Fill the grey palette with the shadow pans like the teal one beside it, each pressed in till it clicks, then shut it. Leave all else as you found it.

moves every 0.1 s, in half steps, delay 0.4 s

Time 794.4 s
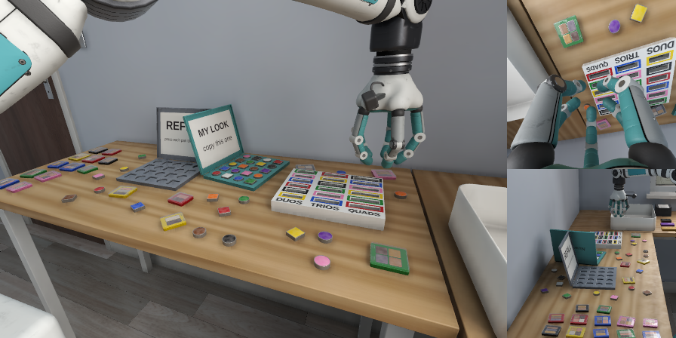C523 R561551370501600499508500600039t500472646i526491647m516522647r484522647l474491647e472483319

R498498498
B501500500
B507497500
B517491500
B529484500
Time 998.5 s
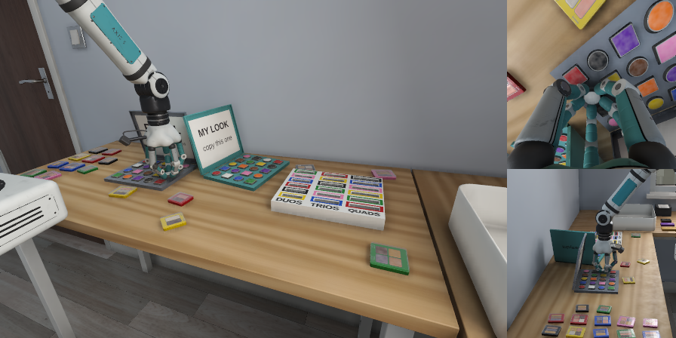C523 R431580435500600500538500592026t500479647i521493646m513518647r488517647l481494647e397442374

R502484498t500497500l496499500
R502482498
R500482500
R500488500
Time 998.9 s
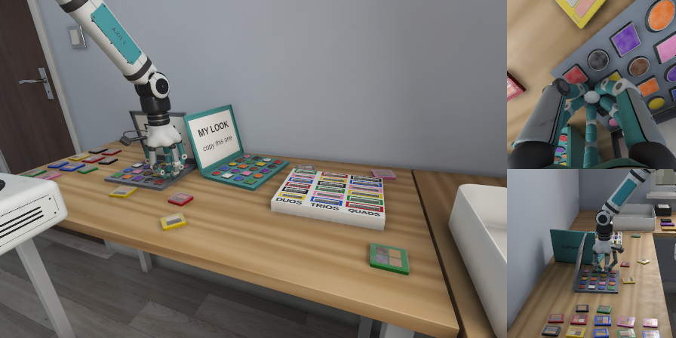C523 R431579435500600500538500592030t500477647i522493646m514519647r486518647l479493647e396442374

hold
hold
Rt500502500i499500501m499498500r501498500l502501500
Rt500506500i496501501m497496500r503496500l506502500
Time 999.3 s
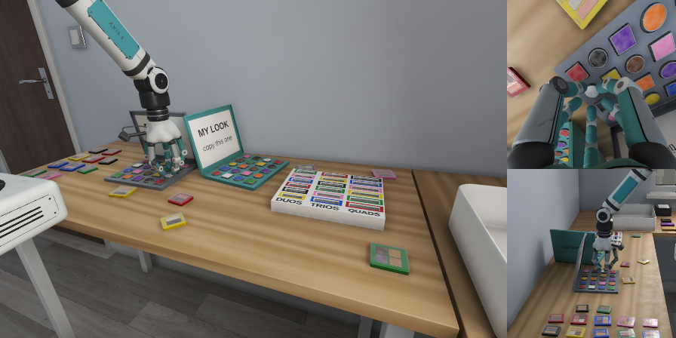C523 R431576435500600500538500592034t500475647i524492646m515520647r485520647l476492647e395441372

R500500498t500509500i492502500m495493500r505493500l509503500
Rt500510500i490503500m493491500r506491500l510503500
Rt500506500i494502500m496495500r504495500l506502500
Rt500504499i494502499m496496499r504495499l505501499
Rt500506497i491503495m494493495r506493495l509503495
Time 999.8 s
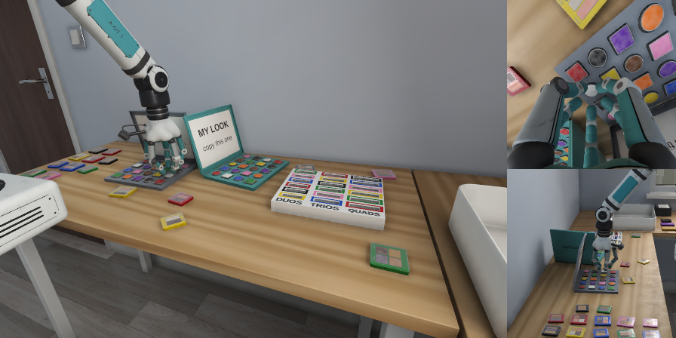C523 R431575435500600500538500592028t500479647i522493647m513518647r487518647l479493647e395441372

Rt500501500i498501500m499498500r501499500l502501500
Rt500502499i496502498m497496498r503496498l505502498
Ri497501498m498497498r502497498l504501498
R500500498t500500501i499500500m500501500r500500501l500499500
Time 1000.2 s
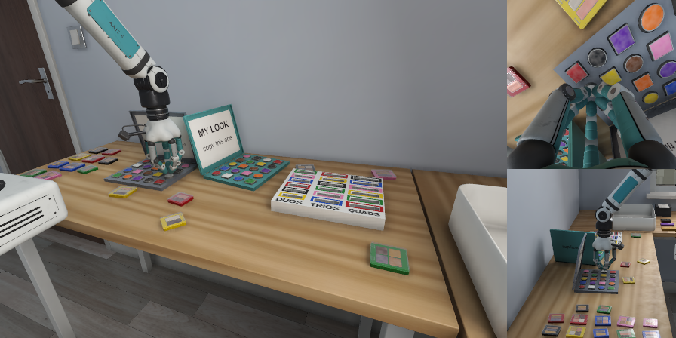C523 R431576435500600500538500592010t500487646i513495647m508511647r492511647l487496647e395441372

Rt500499501i500500501m501501501r499501501l499500501
R500500498
R500500498l501500500
R500502498
Rl501500499
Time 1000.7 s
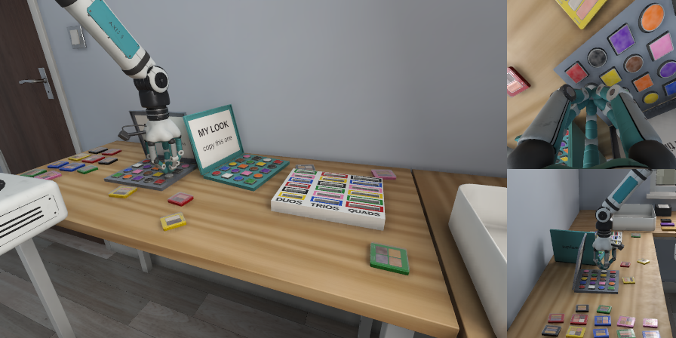C523 R431576435500600500538500592009t500488647i512496647m508510647r493510647l488496647e395441372

R500500498
R500500498
R500502498
R500508498
R500514498
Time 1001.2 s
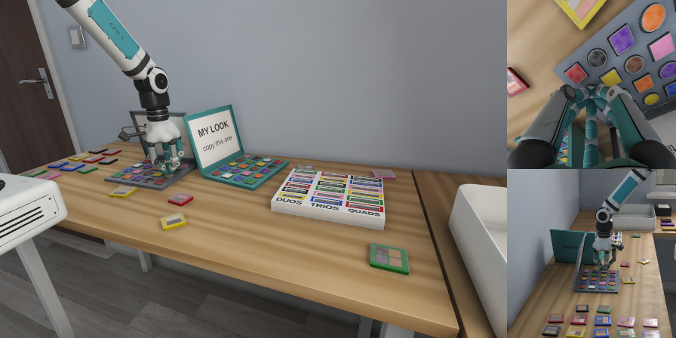C523 R431576435500600500538500592009t500487647i512496647m508510647r492510647l488496647e395441373

R500526498
R500534498
R500534498r501500500
R502530498
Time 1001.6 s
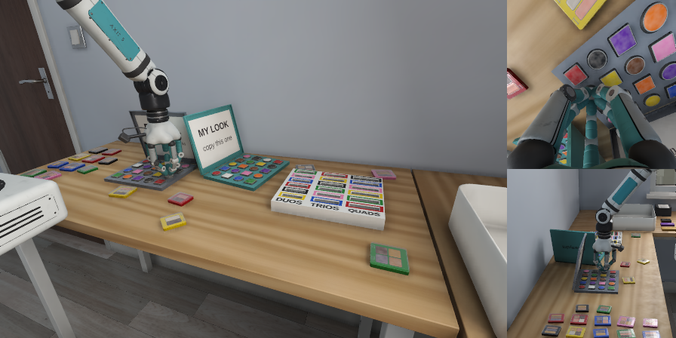C523 R431578435500600500538500592009t500487647i512496647m508510647r492510647l488496647e396442374

R502508498t500501500m499500500l501501500
R503488504
R515482534503498493500m499499500
R524486562507498484500m500499500
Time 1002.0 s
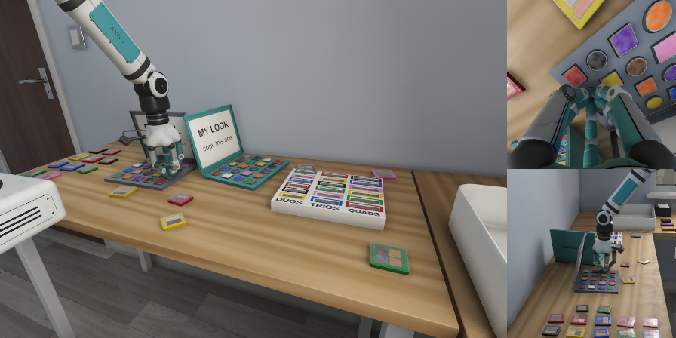C523 R431579435500600501538499593009t500488646i512496647m507510647r492510647l488496646e397442375

R517502548
R505514517
R502526500
R499534496
